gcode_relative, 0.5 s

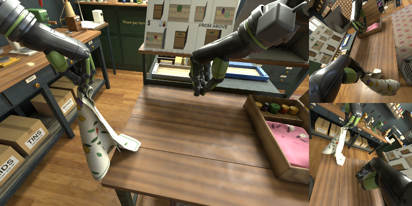R 389 -89 341, 1 0 -100, 67 75 0, 0, tips 13 43 122, 23 51 126, 4 50 126, -12 51 122, -28 53 109. L 394 198 343, 1 0 -100, -44 90 -1, 0, tips 14 -54 121, 22 -48 124, 1 -54 128, -13 -47 122, -28 -49 109. Base. Head 0 40. Camera 107 26 537, 76 -1 -64, 0 -100 2

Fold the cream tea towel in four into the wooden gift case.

T1 M100 (index) 0.1 -1.1 -0.7
